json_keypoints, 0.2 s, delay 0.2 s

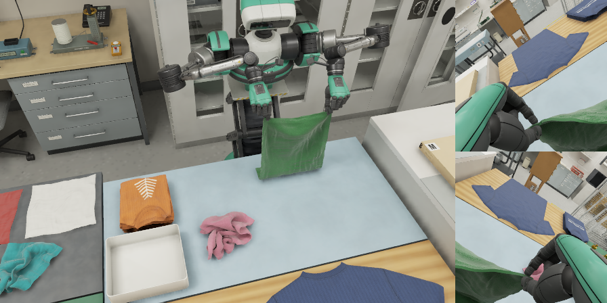R 459 -86 1156, 10 12 -99, 99 1 10, 0, tips 16 38 123, 16 55 124, 7 45 62, -10 43 56, -22 42 51. L 470 158 1156, 10 -12 -99, -100 -2 -9, 0, tips 16 -37 124, 17 -54 124, 7 -45 63, -10 -43 56, -22 -42 51. Base. Camera 1510 -416 2077, -69 12 -71, 17 98 -1
{"right": {"points": [447.2, -100.5, 1274.1, 449.1, -85.8, 1154.6, 469.0, -85.6, 1156.6], "thumb": [15.7, 38.4, 123.1], "index": [16.5, 54.8, 124.1], "middle": [6.6, 45.1, 62.4], "ring": [-10.5, 42.6, 55.7], "little": [-22.0, 41.9, 50.9]}, "left": {"points": [458.2, 172.4, 1274.6, 459.8, 157.5, 1155.1, 479.7, 158.0, 1157.0], "thumb": [15.8, -37.1, 123.7], "index": [16.5, -54.3, 124.3], "middle": [6.6, -44.7, 62.5], "ring": [-10.3, -43.1, 56.2], "little": [-21.8, -41.7, 51.1]}, "base": [0.0, 0.0, 0.000]}

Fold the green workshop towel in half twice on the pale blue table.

{"right": {"points": [457.5, -99.7, 1265.5, 459.3, -85.0, 1146.0, 479.2, -84.8, 1148.0], "thumb": [17.4, 55.5, 116.2], "index": [19.3, 38.6, 117.2], "middle": [6.6, 45.0, 62.3], "ring": [-10.3, 42.5, 55.7], "little": [-21.6, 41.9, 50.8]}, "left": {"points": [467.6, 172.2, 1266.1, 469.3, 157.3, 1146.6, 489.2, 157.8, 1148.5], "thumb": [17.7, -57.1, 115.7], "index": [19.1, -37.4, 117.1], "middle": [6.5, -44.4, 63.2], "ring": [-10.4, -43.4, 56.0], "little": [-21.4, -41.6, 51.1]}, "base": [0.0, 0.1, 0.000]}
